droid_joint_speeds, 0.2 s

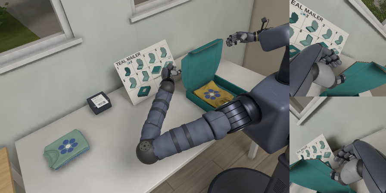R joints 128 68 -141 99 19 26 157, 581 -236 268, 4 97 -26, 100 -4 1, 24, tips 15 27 125, 21 66 125, 4 66 126, -13 67 122, -27 69 109. L joints 35 75 -31 129 55 -27 109, 520 182 269, 30 -92 -26, -95 -30 -1, 24, tips 15 -27 125, 21 -67 125, 4 -67 125, -13 -67 122, -27 -69 109. Torso joints 613. Base. Camera -322 664 902, 74 -24 -63, -41 -90 -14

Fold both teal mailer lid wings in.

[-0.18, -0.18, 0.18, -0.05, 0.15, -0.11, -0.07, 0.74, 0.000, 0.000, 0.000, 0.000, 0.000, 0.000, 0.000, 0.000, 0.000, 0.000, 0.000, 0.000, 0.000, 0.000, 0.000, 0.24, -0.41, -0.11, -0.14, -0.08, -0.31, -0.11, 0.74, 0.000, 0.000, 0.000, 0.000, 0.000, 0.000, 0.000, 0.000, 0.000, 0.000, 0.000, 0.000, 0.000, 0.000, 0.000, 0.000, 0.000, 0.000, 0.00]
